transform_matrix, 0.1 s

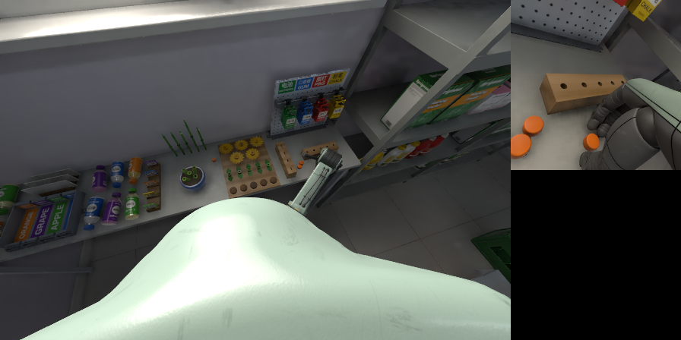R 513 -407 839, 0 0 -100, 74 -67 0, 33, tips 20 30 149, 30 82 150, 8 82 150, -13 48 80. Base. Camera 95 -9 1607, 50 -7 -87, -14 -99 0
matrix: 0.672 0.740 0.001 0.513 0.740 -0.672 0.000 -0.407 0.000 0.001 -1.000 0.839; gripper: 0.033; thumb: 0.020 0.030 0.149; index: 0.030 0.082 0.150; middle: 0.008 0.082 0.150; ring: -0.013 0.048 0.080
base: 0.000 0.000 0.000

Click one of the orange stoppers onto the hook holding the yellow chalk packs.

matrix: 0.672 0.740 0.000 0.513 0.740 -0.672 -0.001 -0.407 -0.001 0.001 -1.000 0.836; gripper: 0.023; thumb: 0.020 0.034 0.149; index: 0.030 0.076 0.150; middle: 0.008 0.078 0.150; ring: -0.014 0.048 0.080
